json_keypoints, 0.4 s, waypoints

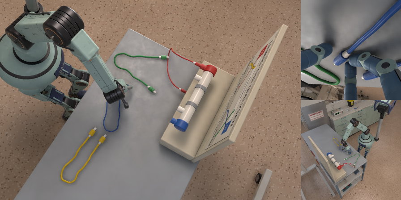R 377 -84 13, -4 46 -89, -99 -14 -3, 19, tips 0 -37 146, 5 3 145, -9 4 147. Base. Camera 518 -580 1393, 2 31 -95, 98 16 7
{"arm": {"points": [381.5, -138.4, 120.1, 396.4, -80.9, 14.1, 358.0, -86.4, 12.8], "thumb": [0.0, -37.4, 146.5], "index": [4.5, 2.6, 144.5], "middle": [-8.6, 4.2, 147.5]}, "base": [0.0, 0.0, 0.000]}

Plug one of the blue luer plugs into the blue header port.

{"arm": {"points": [380.6, -137.5, 118.4, 387.5, -81.4, 11.9, 365.5, -84.6, 11.1], "thumb": [0.0, -32.5, 146.5], "index": [3.4, 2.5, 146.4], "middle": [-3.7, 2.3, 146.5]}, "base": [-0.2, 0.2, 0.000]}
